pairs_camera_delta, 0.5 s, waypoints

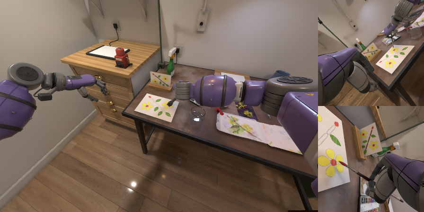R 141 -70 668, 46 34 82, -35 -78 52, 0, tips 18 37 106, 19 54 108, 6 45 63, -10 43 56. L -272 -47 505, 20 52 83, -69 68 -26, 32, tips 15 -23 124, 21 -70 126, 4 -70 125, -13 -71 122. Base. Camera 522, 0 -69 -72

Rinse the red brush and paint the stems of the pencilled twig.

R: position x=+0 y=-2 z=-3 rotation rx=-0.1 ry=+0.1 rz=+0.0 thumb thumb_x=+1 thumb_y=+11 thumb_z=-5 index index_x=+3 index_y=-13 index_z=-10 middle middle_x=+0 middle_y=+0 middle_z=+0 ring ring_x=+0 ring_y=+0 ring_z=+0 | L: thumb thumb_x=+0 thumb_y=+0 thumb_z=+0 middle middle_x=+0 middle_y=+0 middle_z=+0 ring ring_x=+0 ring_y=+0 ring_z=+0 | base forward=+0 left=+0 turn_left=+0.0
